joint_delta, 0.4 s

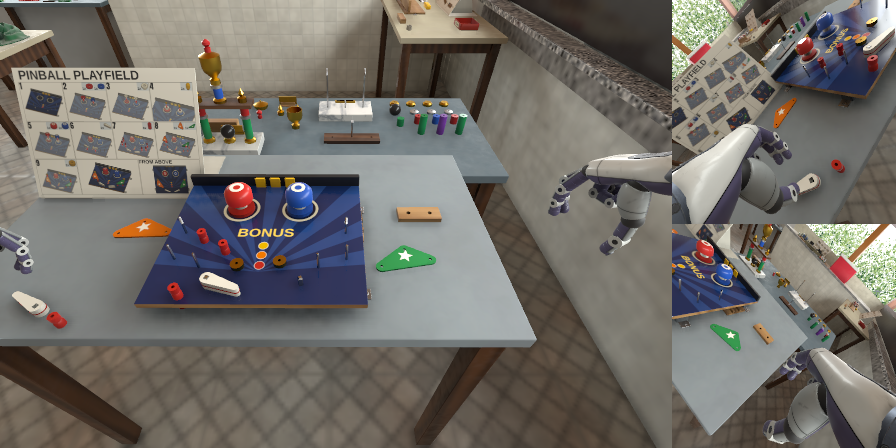R joints 55 116 -49 128 98 -51 14, 383 -436 1007, 0 0 -100, 99 10 0, 67, tips 15 5 125, 24 88 126, 6 88 125, -10 40 66, -21 39 60. L joints 38 62 -20 85 84 -76 -31, 569 436 898, 0 -1 -100, -80 60 0, 33, tips 15 -22 124, 24 -70 125, 6 -71 125, -10 -40 66, -21 -39 59. Torso joints 620. Base. Head -13 44. Camera 130 -18 1335, 70 -16 -70, -22 -98 0

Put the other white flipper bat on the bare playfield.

R500500501500500499500501t500500500r500500500l500500499 L472494501479497528470501t500500500i500500500m500499500r500500500l500500499 B500500500
